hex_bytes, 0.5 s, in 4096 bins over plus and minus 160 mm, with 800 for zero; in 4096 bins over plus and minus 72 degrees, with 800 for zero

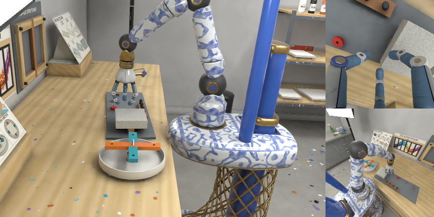R -130 506 1304, -3 100 0, 5 0 -100, 42, tips 0 -29 147, 25 15 146, -25 14 147. Base. Camera 1475, 3 38 93, 100 -8 0

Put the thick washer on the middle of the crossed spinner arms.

63E28992D7F18187FEB38800800800800800800800800800800800800
